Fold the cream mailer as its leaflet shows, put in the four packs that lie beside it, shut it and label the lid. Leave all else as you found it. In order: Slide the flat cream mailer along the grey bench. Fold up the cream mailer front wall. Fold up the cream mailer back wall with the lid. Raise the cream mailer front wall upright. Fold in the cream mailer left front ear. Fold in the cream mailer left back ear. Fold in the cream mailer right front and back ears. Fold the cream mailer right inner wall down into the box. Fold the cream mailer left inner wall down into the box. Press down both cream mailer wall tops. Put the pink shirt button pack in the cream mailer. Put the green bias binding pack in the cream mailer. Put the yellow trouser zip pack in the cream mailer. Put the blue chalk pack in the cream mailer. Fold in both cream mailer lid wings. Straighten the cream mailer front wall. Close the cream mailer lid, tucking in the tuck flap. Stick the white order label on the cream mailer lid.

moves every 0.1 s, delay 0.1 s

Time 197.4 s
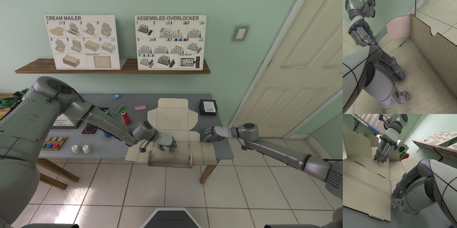C546 R557666358456589514417454530008t517539634i524563635m506563635r489563631e634602275 L493669339501599510400501501030t515474634i524429635m506426635r489425631e403563328 E500546

R490500539501528499500
R478501524501519499500
R470500509501507500500
R475499489501493500500
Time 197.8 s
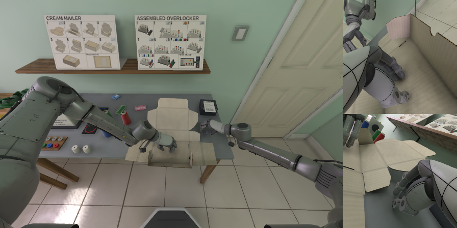C546 R551667370462589525427454550008t517539634i524563635m506563635r489563631e632605276 L494669339501599510400501501030t515474634i524429635m506426635r489425631e403563328 E500546

R485496475501482500500
R488496473501474500500
R483501473500469500500 Lt500498500
R477500476500473500500i501500500
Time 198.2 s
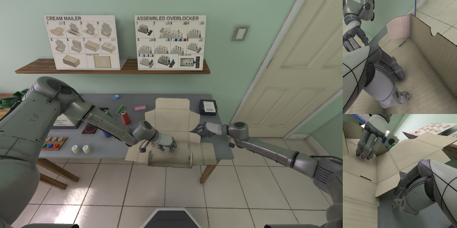C546 R544666361456588515416453528008t517539634i524562635m506563635r489563631e631604280 L493669339501599510400501501030t515474634i524429635m506426635r489425631e403563328 E500546

R474498475499480499500
R470497472499489499500i501500501
R467496473i501502501
R460498479 Lt500496500
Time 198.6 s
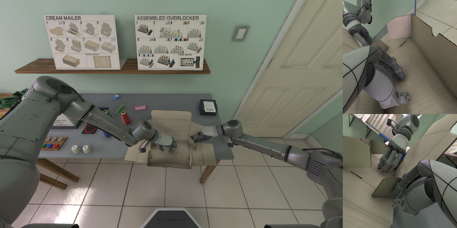C546 R535665350453588505412453508005t517539634i525560635m505559634r489563631e628602286 L493669338500600510400500501032t514477634i524432634m506426635r489425631e403562328 E500546

R455501490i501503501m502505502 Lt501489499i501495501m500501500
R459502506i501504501m502507502 Lt502482498i501496501m500502499
R468502516m502508502 Lt503477497i500496501
R479502513i500504501m502508502 L501511499t503476497i500496501
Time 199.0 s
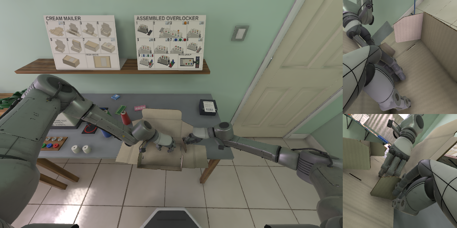C546 R521665351451587504413451509005t517539634i525560635m506560634r489563631e621607290 L492670339498599511400498501039t512487635i524435633m506428634r489425631e404561328 E500546

Ri500505501m502507502 Lt503475497i500496501m500501500
Lt503474496i501497501
Rm501505501 Lt503474496
Ri501505501 Lt503475497
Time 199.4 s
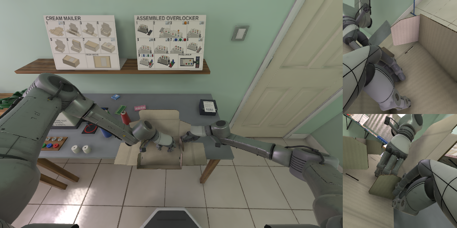C546 R520665352451587504414450508007t517539634i525561635m507563636r489563631e620607291 L492670339497599511400497501038t513486635i524436632m506429634r489425631e404560329 E500546

R494500499500498496500 Lt503476497i500496502
R505501499500496496500 Lt503477497i500495502
R517502500500494496500i501505502 Lt503478497
R527502500 Lt502480497m500499500
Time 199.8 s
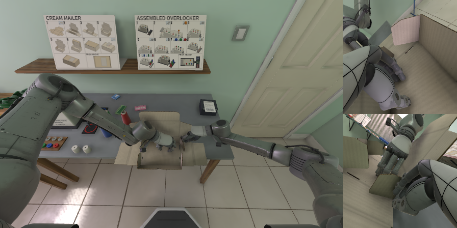C546 R522666352451587502413451505010t517539634i525564636m507566636r489563631e620607291 L493670339498599511400498501035t513482635i524434633m506429634r489425631e405560329 E500546

R530502502i500501501m500499500 Lt502485498i501496501
R522501511i499497499m499497499 Lt501488498i501496501
R512500521500500499500i499496498m499496499 Lt501488499
R504500527m499496499 Lt502486498
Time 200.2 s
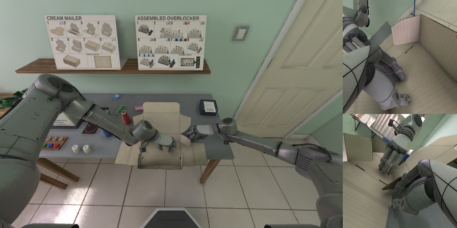C546 R532666355453588502412453503010t517539634i525565636m507565636r489563631e623604291 L493670339499599511400498501033t514480634i524434633m506428634r489425631e404561329 E500546

R502500528 Lt502483498i500497501
R500500524 Lt502482497i500498501m500501500
R500500520 Lt502481497
R500500511 Lt502482497
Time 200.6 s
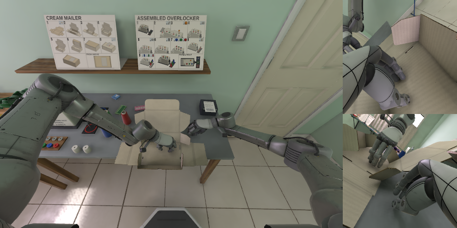C546 R533666366453588501412453503008t517539634i525563635m506562635r489563631e618603298 L493670339498599511400498501033t514480634i524434633m506428634r489425631e405561329 E500546

Lt502482497
Lt502482498
Lt502483498i500497501
Lt502483498
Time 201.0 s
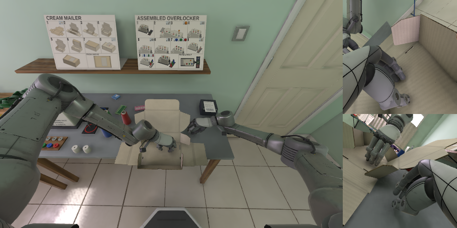C546 R533666368454589501411454503008t517539634i525563635m506562635r489563631e616603300 L493670339498599511400498501032t514480634i524433633m506429634r489425631e405561329 E500546

Lt502485498m500499500
R501501500 Lt502486498i501496501
Lt502487499i501495502
Lt502487499
hold
Lt502487498
Lt502488498m500499500
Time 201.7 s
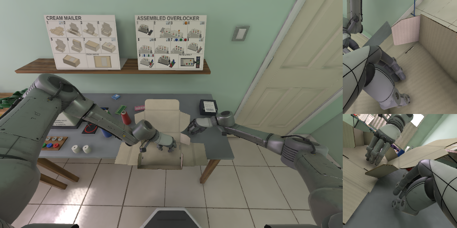C546 R534667368454589502411454503008t517539634i525563635m506562635r489563631e616603300 L493670339498599511400498501033t513480635i524434633m506428634r489425631e405561329 E500546

L500507498t501489499i500494502
L500499498t501488499
L494495497t501487498i500496501
L481495495500499498500t501493499i501497500
